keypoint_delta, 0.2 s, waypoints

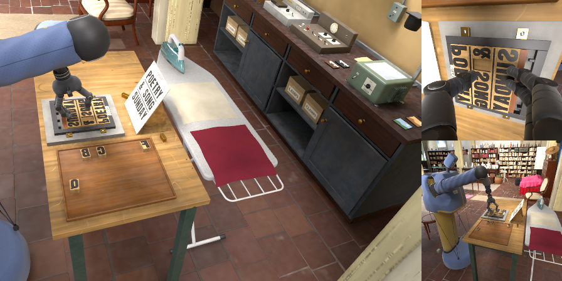R -412 970 1218, 22 97 10, -89 24 -39, 60, tips 0 -42 176, 15 41 178, -15 41 178. Base. Camera 1917, 12 64 76, 98 -18 0

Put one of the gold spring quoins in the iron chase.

R600500460504499501496501499t500500500i500500500m500500500 B500500500
